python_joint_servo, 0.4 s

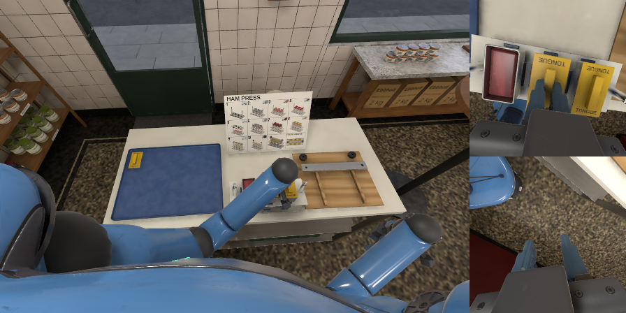R joints 44 -3 113 0 -110 -105, 316 -444 982, 0 0 -100, 87 -49 0, 40. L joints -43 14 101 -13 -106 52, 450 -60 1034, 25 6 -97, 24 -97 0, 13. Torso joints 831. Base. Camera 99 13 1744, 54 10 -84, 19 -98 0
right.servo_j([0.768, -0.056, 1.977, -0.001, -1.919, -1.828])
right.gripper.move(0.040)
left.servo_j([-0.745, 0.242, 1.758, -0.224, -1.845, 0.908])
left.gripper.move(0.013)
torso.move(0.831)
base.move(0.000, 0.000, 0.000)

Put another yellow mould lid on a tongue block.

left.servo_j([-0.746, 0.231, 1.728, -0.222, -1.806, 0.918])
left.gripper.move(0.006)
